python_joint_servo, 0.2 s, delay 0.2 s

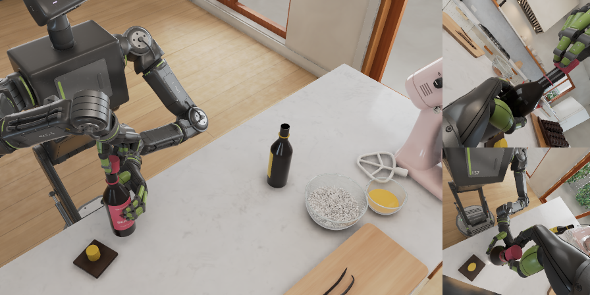R joints 113 20 -81 56 125 -111 -67, 488 -120 307, 6 -23 -97, -46 86 -24, 23, tips 14 27 124, 23 66 126, 6 64 125, -11 43 56, -22 42 51. L joints 42 13 -67 113 155 52 -29, 484 -140 166, 36 -93 2, -93 -36 -3, 52, tips 15 -17 124, 20 -84 125, 4 -84 125, -13 -84 121, -28 -86 109. Torso joints 428. Camera 1150 -375 1044, -53 46 -71, 65 76 1
right.servo_j([1.973, 0.356, -1.422, 0.984, 2.183, -1.940, -1.168])
right.gripper.move(0.023)
right.move_thumb(0.014, 0.027, 0.124)
right.move_index(0.023, 0.066, 0.126)
right.move_middle(0.006, 0.064, 0.125)
right.move_ring(-0.011, 0.043, 0.056)
right.move_little(-0.022, 0.042, 0.051)
left.servo_j([0.740, 0.233, -1.161, 1.975, 2.699, 0.903, -0.500])
left.gripper.move(0.052)
left.move_thumb(0.015, -0.017, 0.124)
left.move_index(0.020, -0.084, 0.125)
left.move_middle(0.004, -0.084, 0.125)
left.move_ring(-0.013, -0.084, 0.121)
left.move_little(-0.028, -0.086, 0.109)
torso.move(0.428)

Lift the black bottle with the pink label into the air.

right.servo_j([1.959, 0.385, -1.434, 0.977, 2.223, -1.925, -1.198])
right.gripper.move(0.008)
right.move_thumb(0.018, 0.057, 0.113)
right.move_index(0.021, 0.047, 0.119)
right.move_middle(0.006, 0.053, 0.120)
right.move_little(-0.021, 0.041, 0.052)
left.servo_j([0.745, 0.232, -1.161, 1.977, 2.705, 0.908, -0.505])
left.gripper.move(0.037)
left.move_thumb(0.020, -0.069, 0.100)
left.move_index(0.020, -0.054, 0.120)
left.move_middle(0.004, -0.062, 0.120)
left.move_ring(-0.012, -0.076, 0.121)
left.move_little(-0.029, -0.084, 0.109)
